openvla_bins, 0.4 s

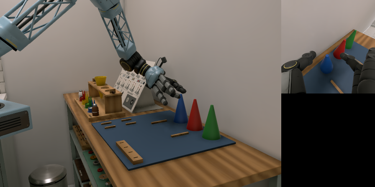R 175 -5 1197, 80 56 -22, -39 22 -89, 77, tips 0 -51 176, 30 123 159, 0 49 178, -30 125 157. Base. Camera 411, -4 -97 -22

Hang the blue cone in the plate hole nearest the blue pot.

130 176 139 128 128 128 130 128 128 128 128 128 128 128 128 128 128 128 128 128 128 128
